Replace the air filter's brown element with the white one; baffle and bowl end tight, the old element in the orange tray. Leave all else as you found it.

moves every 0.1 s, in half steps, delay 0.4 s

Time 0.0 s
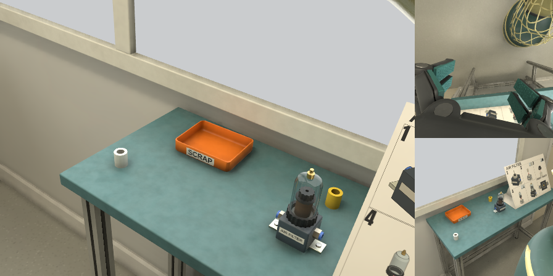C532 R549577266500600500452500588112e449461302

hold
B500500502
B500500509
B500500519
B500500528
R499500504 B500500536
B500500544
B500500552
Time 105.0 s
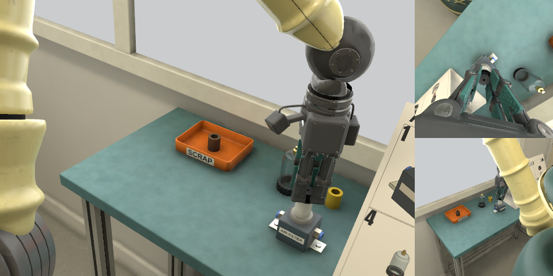C532 R547608388500600501520499598020e453476393

R497500497498614501500e478582577
R499500498498614501500
R499500498498612501500e485582564
R499500498498612499500
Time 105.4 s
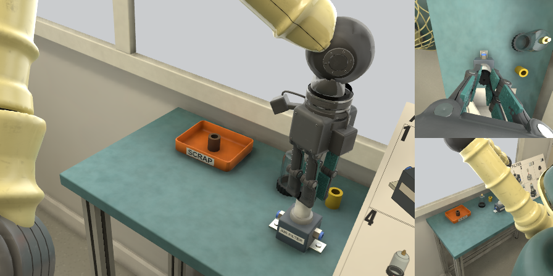C532 R547608388500600501586499551020e445490411

R498500499498612499500e491578554
R498500499498612499500
R498502499498612499500e495576544
R498502499498612499500
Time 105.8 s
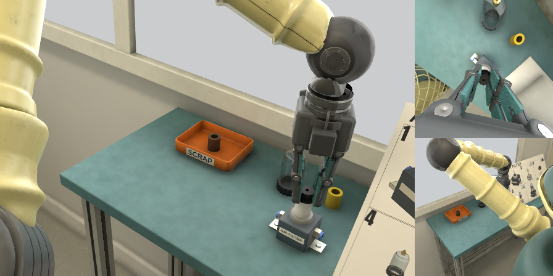C532 R547608389500600501596500470020e441506426

R498502499498604501514e500570535
hold
R498502499498496499500
R499498498500442500500e498468485
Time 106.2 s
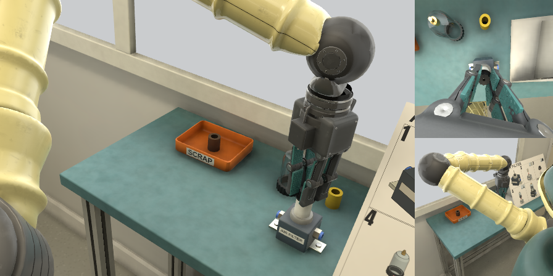C532 R547608389500600501542501409020e440521435

R499496498500406500500
R500498500500394500500e499438466
R500498500500392500500
R499498502500390500500e504434457
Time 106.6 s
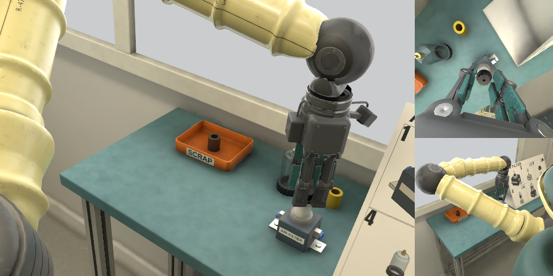C532 R547608389500600500503500400034e440529439

R498498499500390500500
R498498499500390500500e508432450
R498498499500390500500
R500498500500392500500e515432442
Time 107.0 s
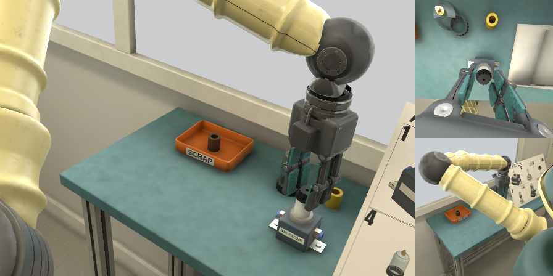C532 R547608388500600500571500429034e440515432

R501498498500392500500
R500498500500390500500e522430431
R498498499502390501500
R498498499500390500500e530434419
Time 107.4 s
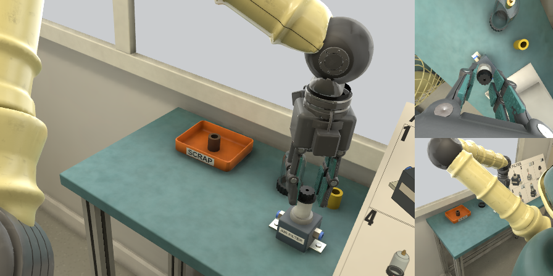C532 R547608388500600500600500506034e442500421

R501498498500392500500
R500498500500392500500e538442411
R500498500500398500500
R498498499500436500500
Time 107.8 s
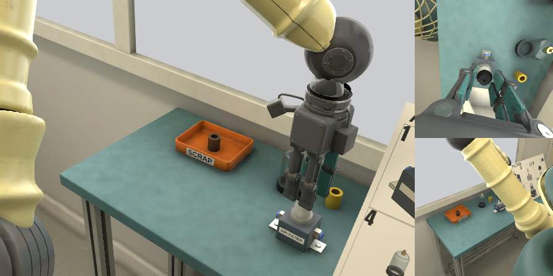C532 R547608388500600500563500578034e448484405

R498498501
hold
hold
R501498498500512500466
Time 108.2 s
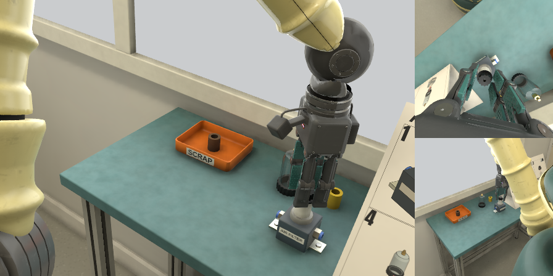C532 R547608388500600500487500599034e456472386

R500498500500528500500
R498498501500562500500e472532559
R499498498500594500500
R499498498500608500500e458564594
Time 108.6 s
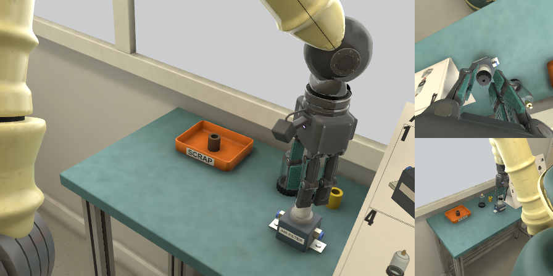C532 R547608388500600500477500597034e457470384

R499500498498610499500
R499500498498612499500
R499500498498612499500e469576585
R499500496498610499500
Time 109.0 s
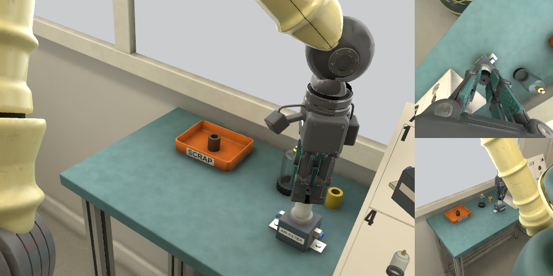C532 R547608389500600501521499598020e452476395

R497500495498610499500e479580573
R497500495498612501500
R497500497498612501500e486582563
R497500497498612501500
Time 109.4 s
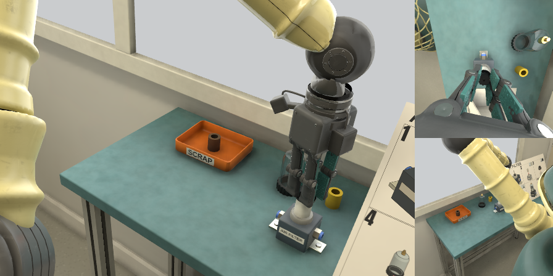C532 R547608389500600501587499550020e445491413

R497500497498612501500e491576552
R497500497498610501500
R497500497498610501500e496574543
R497502497498612501500
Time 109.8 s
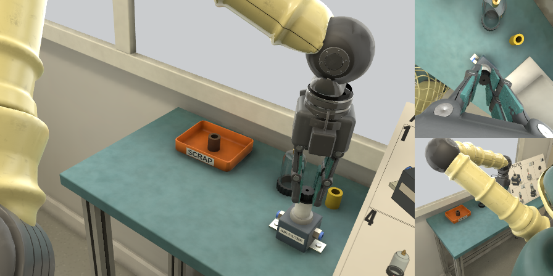C532 R547608389500600501595500470020e441507426

R497502497498602501514e501564534
hold
R497500497498496499500
R498498499500444500500e498470485
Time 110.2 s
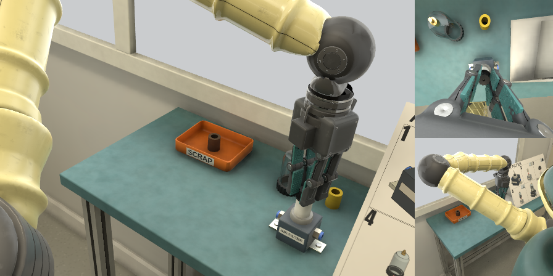C532 R547608389500600501542501409020e440522436

R498498499500408500500
R500500500500392500500e499438466
R500498500500390500500
R500498500500390500500e504434459
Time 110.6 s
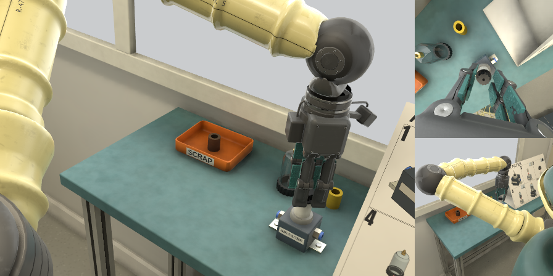C532 R547608388500600500503500400034e440529440

R499496498500390500500
R498498499500390500500e508432452
R500498500500390500500
R500498500500392500500e514432444
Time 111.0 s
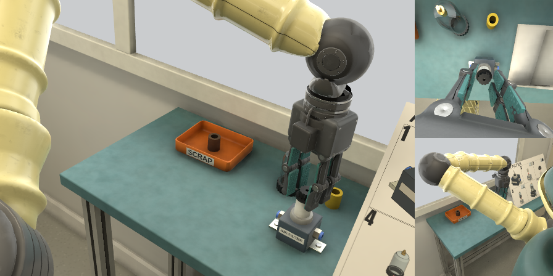C532 R547608388500600500571500430034e440517433

R501498498500392500500
R498498499500390500500e520430431
R498498499502390501500
R498498499500392500500e529434421
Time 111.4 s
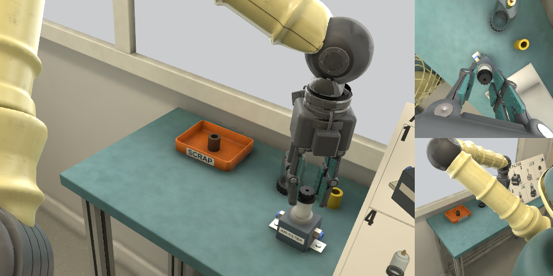C532 R547608388500600500600500506034e442501422

R500498500500392500500e529440421
R499498502500390500500
R500498500500400500466
hold
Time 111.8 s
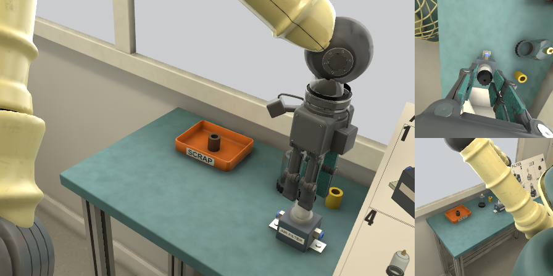C532 R547608388500600500563500578034e447485406

R498498499500506500500e495504509
R497500497500558500500e473532557
R497500497500594500500
R497500497498610499500
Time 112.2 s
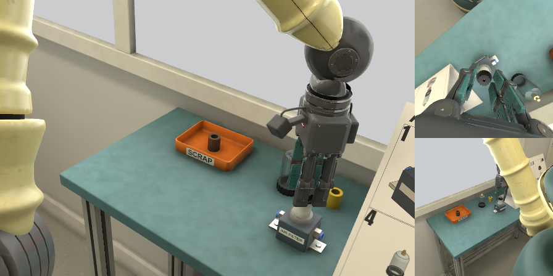C532 R547608388500600500487500599033e455472388

R497500497498614499500e462574595
R497500497498614499500
R497500497498612501500e471580585
R497500495498612501500
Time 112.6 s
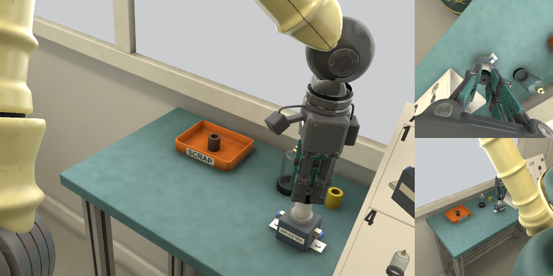C532 R547608388500600501520499598019e451477396

R497500497498612501500e479582573
R497502497498612499500
R497502497498614499500e486582563
R497502497498614501500
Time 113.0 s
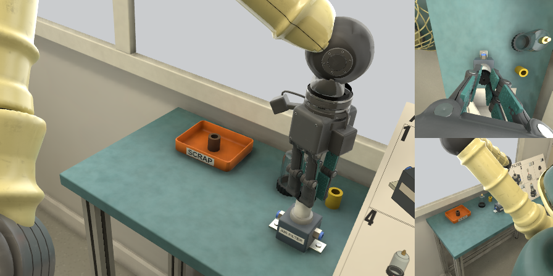C532 R547608389500600501586499551019e444492414

R497502497498612501500e493578552
R497502497498612501500
R497502497498612499500e496576543
R497502497498612499500
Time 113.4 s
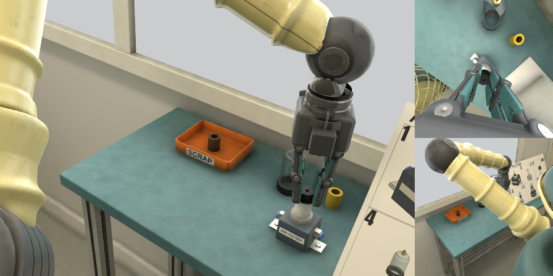C532 R547608389500600501595500470019e441508427

R497502497498604501515e499568533
hold
R497502497498498499500
R498498499500444500500e500472487
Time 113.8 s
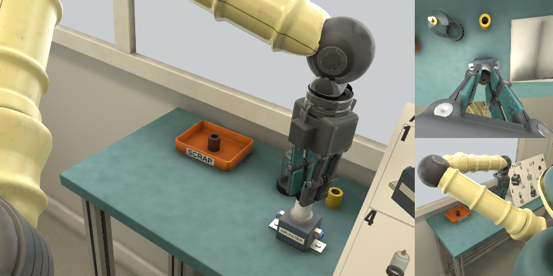C532 R547608389500600501542501409019e440523436

R498498499500408500500
R500500500500394500500e501440469
R500498500500390500500
R500498500500390500500e500436463
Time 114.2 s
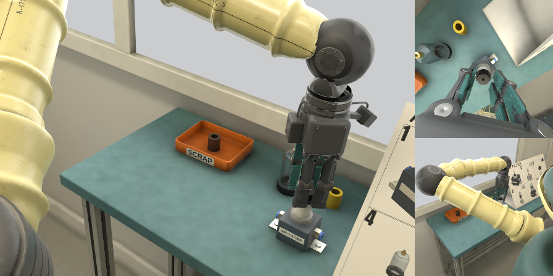C532 R547608388500600500503500400034e440530440

R500498500500390500500
R500498500500390500500e505432454
R498498499500390500500
R498498499500390500500e512430443
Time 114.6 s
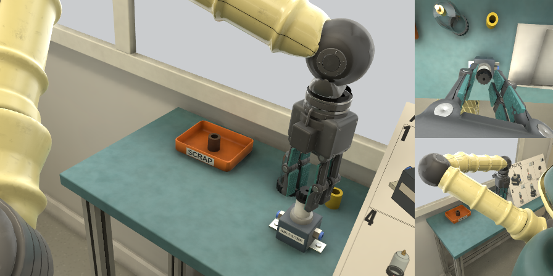C532 R547608388500600500571500430034e440517433

R500498500500392500500
R500498500500392500500e520430433
R498498499502390501500e523432428
R498498499502390501500
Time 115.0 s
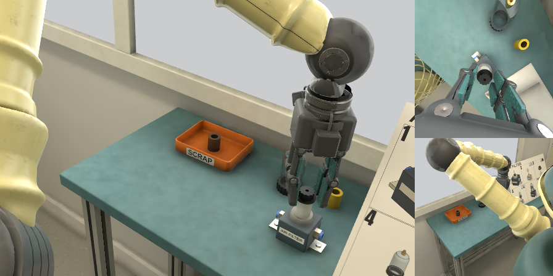C532 R547608388500600500600500506034e442502423

R500498500500390500500
R500496500500390500500e533438414
R498498499500398500500
R498498499500438500500
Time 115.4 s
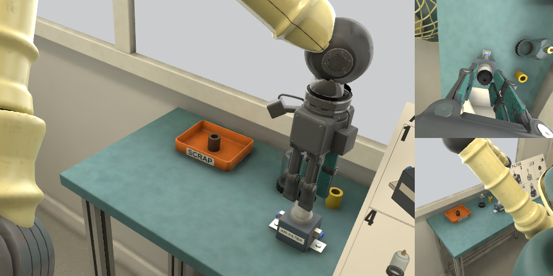C532 R547608388500600500563500578034e446487408

R500498500500480500500
hold
hold
R499498498500504500466
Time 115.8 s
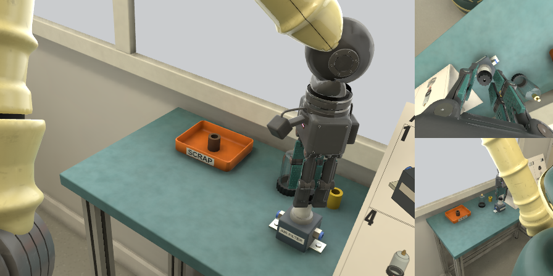C532 R547608388500600500486500599034e454473389

R499498498500512500500
R500500500500548500500
R499500498500584500500e467548576
R499500498500600500500
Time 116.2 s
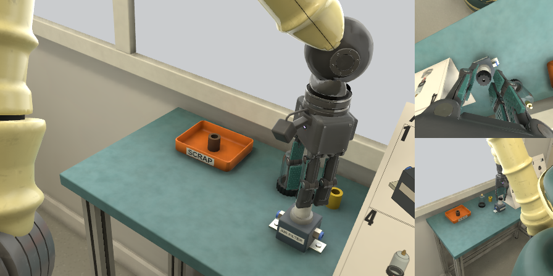C532 R547608388500600500477500597034e455472387

R499500498498604499500
R499500496498606499500e467570586
R497500495498606499500
R497500495498604499500e476576576
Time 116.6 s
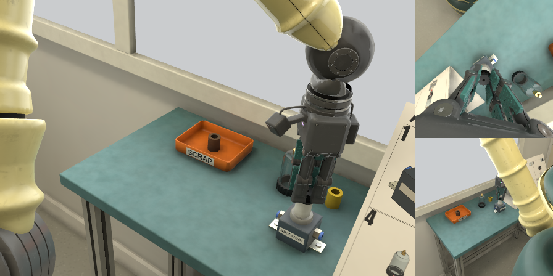C532 R547608389500600501511499599020e451477395

R497502495498604501500
R497502495496606501500
R497502495498606501500e485576560
R497502495498604501500
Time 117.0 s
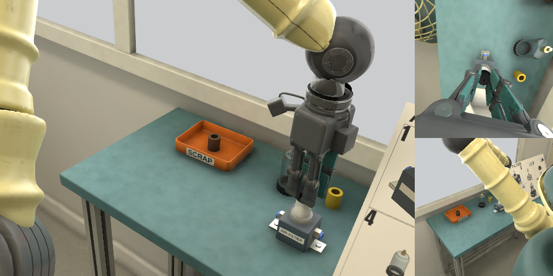C532 R547608389500600501578499562020e445491412

R497502495498604501500e491574552
R495502494498606499500
R495502496498606499500e494570542
R495502496498604501500
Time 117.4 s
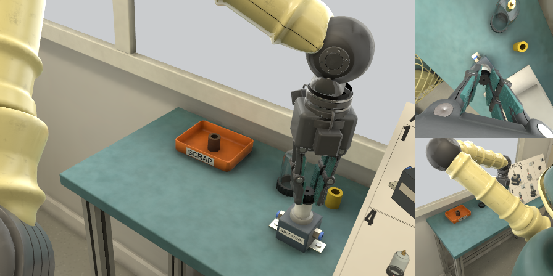C532 R547608389500600501599500489020e441506425

R495502496498604501500e500568535
R495502496498606501500
R494502498498596501514e500560527
hold
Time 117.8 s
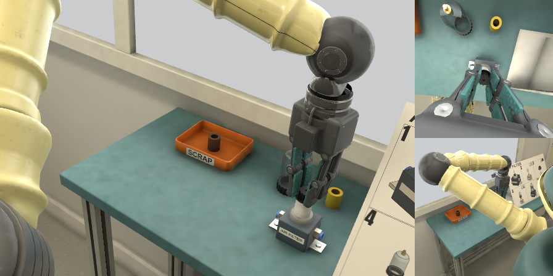C532 R547608389501600501562501422020e440520435

R494502498498496499500
R498498499500444500500e497472489
R501498498500412500500
R501498498500398500500e502442471
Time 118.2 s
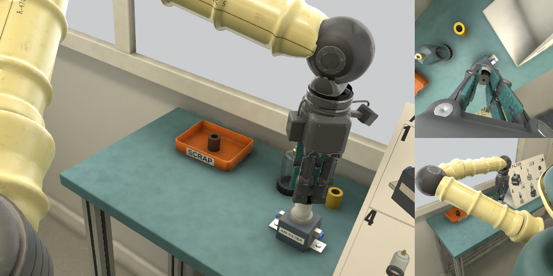C532 R547608389500600501492501400020e440533441

R499498498500392500500
R500498500500390500500e502436463
R500498500500390500500
R500498500500390500500e504434457
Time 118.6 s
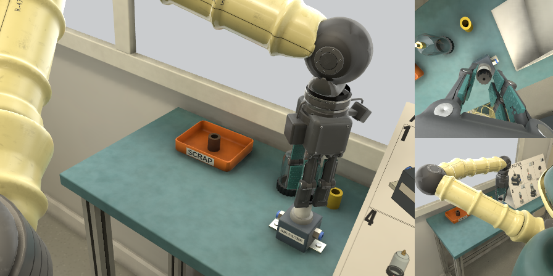C532 R547608389500600500524500403034e439528439

R499498498500390500500
R498498499500390500500e509432448
R500498500500390500500
R500498500500392500500e515430440
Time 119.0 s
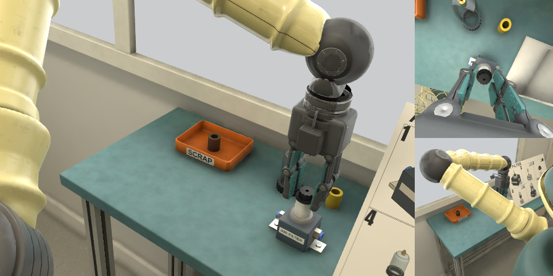C532 R547608388500600500588500452034e440514431

R498498499500392500500
R498498499500390500500e523432428
R500498500500390500500
R500498500500392500500e532434418
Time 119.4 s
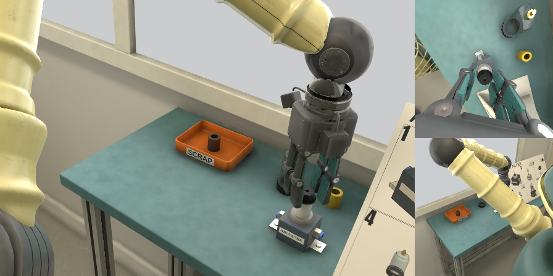C532 R547608388500600500594500533034e443498419

R500498500500396500466
R498498499500434500500e522464446
R498498499500486500500
R497498497500540500500
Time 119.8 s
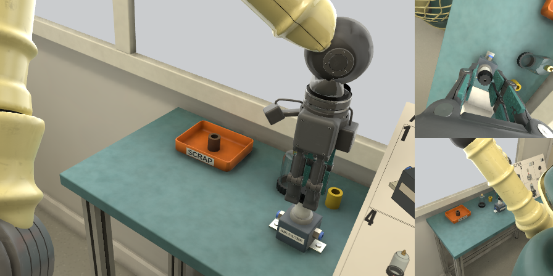C532 R547608388500600500539500592034e448483403

R497498497500584500500e469548570
R497500497500604500500
R497500497500606500500e466572588
R497500497498606499500
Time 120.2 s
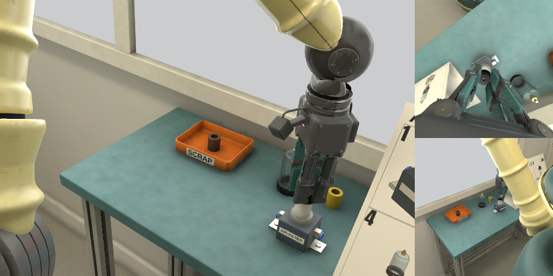C532 R547608389500600500492500600020e453475392

R497500497498608501500
R497500497498606501500e479576571
R497500497498606501500
R497500497498608499500e483578564
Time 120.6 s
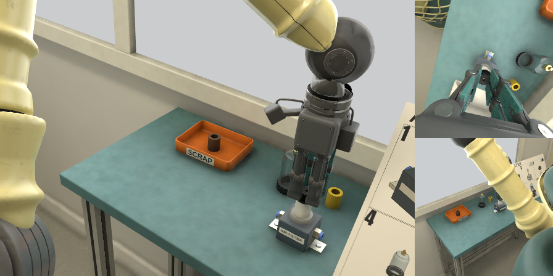C532 R547608389500600501557499582019e447486407

R497500497498606499500
R496500499498606501500e489576553
R497500497498608501500
R497500497498596499500e495564540
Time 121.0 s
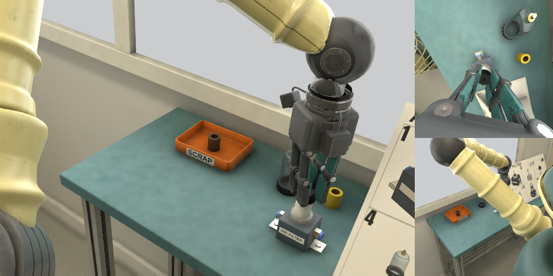C532 R547608389500600501598500518019e442501422

R497500497498578499500
R497500497500568500500e497548526
R497500497500564500500
R497500497498560499500
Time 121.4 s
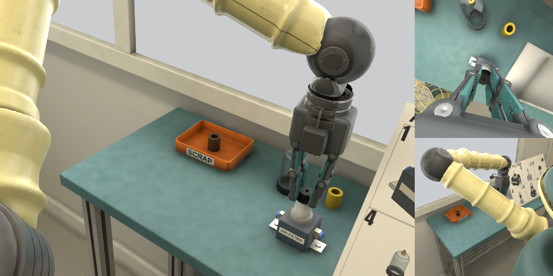C532 R547608389500600501583500444020e440516432

R497500497498556499500
R496500499498538499500
hold
hold
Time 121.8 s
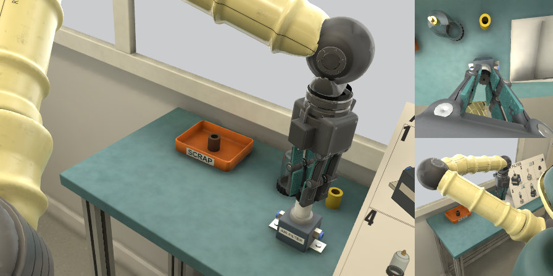C532 R547608389500600501547501412020e440524437

R497500497499516502500e504516509
R497500497499528502500
R497500497500532500500
R497500497500532500500
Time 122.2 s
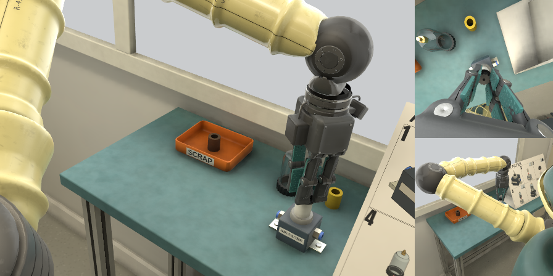C532 R547608389501600500524500403020e439528439

R497500497500522500500
hold
hold
R497500497498504501514
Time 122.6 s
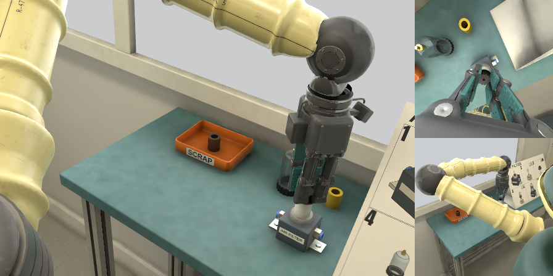C532 R547608389500600500510500400020e440531440

hold
R497500497500504500500
hold
R499498502500494500500e497506503
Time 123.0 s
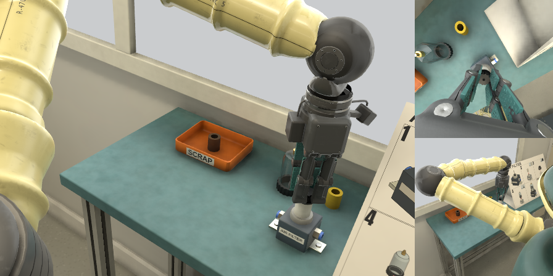C532 R547608389500600501502501400019e440531441

R499492504500456500500e494482492
R499486502500416500536e493448475
R498476499500396500500e492430464
R500472500500394500500e491426458
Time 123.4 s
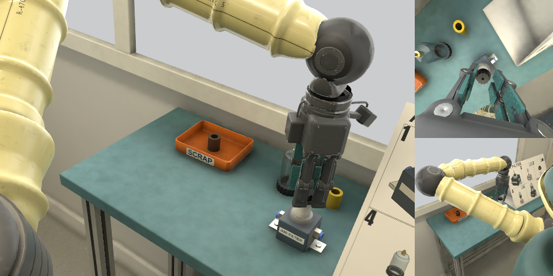C532 R547608388500600500501500400034e440532441

R501470511500394500500e490426455
R502472521500392500500e489430453
R502482536500392500500e488436455
R501494546500394500500e491444458
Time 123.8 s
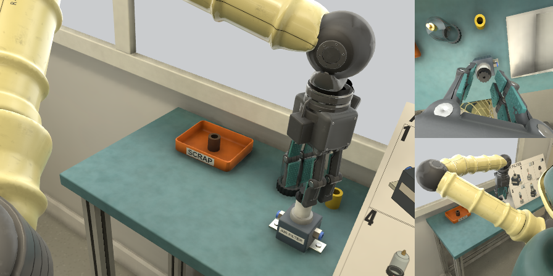C532 R547605388500600500552500414052e439523436

R503498553500394500500e498448458
R503500553500394500500e504448457
R502498551502394501500e509448455
R502500551502394501500e516448453
